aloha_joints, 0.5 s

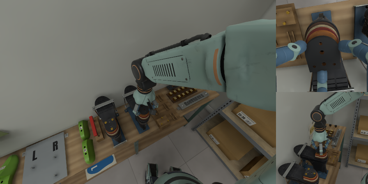R joints -37 6 117 -5 53 -47, 303 230 1042, -3 -1 -100, 6 100 -1, 55, tips 0 -35 147, 31 18 147, -30 18 146. Torso joints 278. Base. Camera 45 221 1519, 59 9 -80, 14 -99 0
[-0.647, 0.103, 2.040, -0.094, 0.922, -0.814, 0.39, 0.000, -0.035, 0.147, 0.031, 0.018, 0.147, -0.030, 0.018, 0.146, 0.278, 0.000, 0.000, 0.000]

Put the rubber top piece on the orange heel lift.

[-0.645, 0.113, 2.050, -0.095, 0.902, -0.814, 0.28, 0.000, -0.029, 0.145, 0.024, 0.014, 0.145, -0.025, 0.014, 0.145, 0.278, 0.000, 0.000, 0.000]
